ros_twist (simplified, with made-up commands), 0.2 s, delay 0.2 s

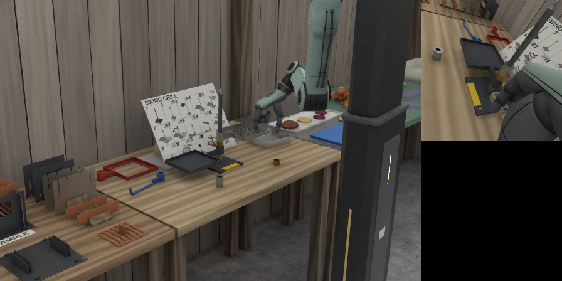R 415 -216 153, -9 11 -99, 75 66 1, 38, tips 19 17 149, 20 95 150, 8 52 89, -13 48 80. Base. Camera -789 1688 887, 58 -74 -33, -79 -62 0

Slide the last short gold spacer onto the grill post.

twist: {linear: {x: -0.030, y: -0.051, z: 0.003}, angular: {x: 0.32, y: 0.17, z: -0.55}}
gripper: {position: 0.038}
thumb: {thumb_x: 0.000, thumb_y: 0.000, thumb_z: 0.000}
index: {index_x: 0.000, index_y: 0.000, index_z: 0.000}
middle: {middle_x: 0.000, middle_y: 0.000, middle_z: 0.000}
ring: {ring_x: 0.000, ring_y: 0.000, ring_z: 0.000}
cmd_vel: {linear: {x: 0.000, y: 0.000}, angular: {z: 0.00}}
